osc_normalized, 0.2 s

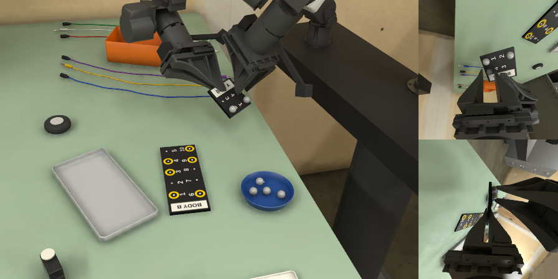R 448 -71 100, -15 84 -52, -28 47 84, 5. L 405 -51 101, 29 -47 -83, 93 35 12, 24. Camera 777 644 563, -32 -73 -60, -93 38 3

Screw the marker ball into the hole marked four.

[0.000, 0.000, 0.000, 0.000, 0.000, 0.000, 1.00, -0.002, -0.008, 0.007, -0.190, 0.307, 0.548, 0.38]
